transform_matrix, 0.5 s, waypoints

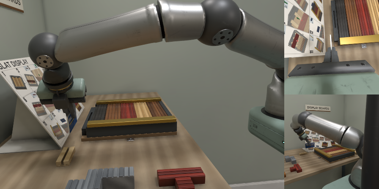R 731 -25 958, -2 -57 -82, -100 3 0, 3. Base. Camera 595 585 1150, -12 -96 -23, -99 13 -3
matrix: -0.027 -0.999 -0.017 0.731 -0.823 0.032 -0.567 -0.025 0.567 -0.001 -0.823 0.958; gripper: 0.003
base: 0.000 0.000 0.000

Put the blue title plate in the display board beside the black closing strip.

matrix: -0.020 -1.000 -0.012 0.705 -0.817 0.023 -0.576 -0.142 0.576 -0.002 -0.817 0.958; gripper: 0.000
base: 0.000 0.001 0.000
